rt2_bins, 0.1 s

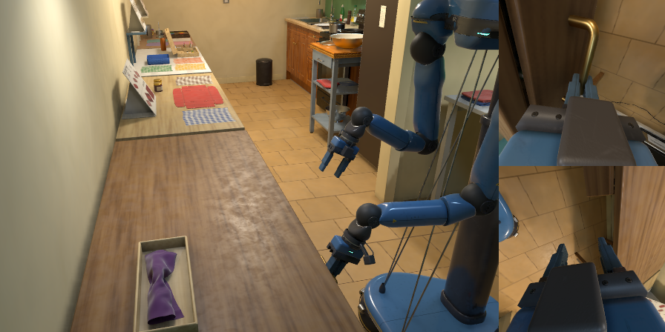R 418 -190 872, 47 0 -88, 88 -1 47, 60. L 550 164 699, 50 0 -87, -87 -1 -50, 12. Base. Camera 974 1109 1540, -17 -89 -42, -98 20 -2

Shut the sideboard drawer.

0 128 128 128 128 128 128 92 129 128 128 128 128 128 234 128 128 128
